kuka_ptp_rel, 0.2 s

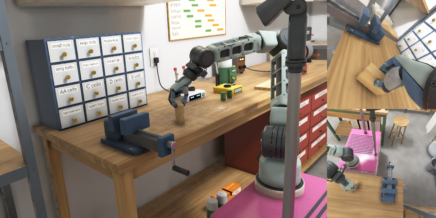R joints -108 -41 -52 127 -43 47 19, 603 137 980, 0 0 -100, 57 82 0, 18, tips 14 26 104, 19 57 105, 5 57 105, -8 34 49, -18 34 44. Camera -209 1008 1297, 70 -67 -27, -70 -71 -7

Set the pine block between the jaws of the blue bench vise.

PTP_REL {A1 0.57, A2 0.74, A3 2.54, A4 -3.10, A5 1.34, A6 3.36, A7 1.22}
GRIP(3.6)
SET_ring({ring_x 0.0, ring_y 1.0, ring_z -1.0})
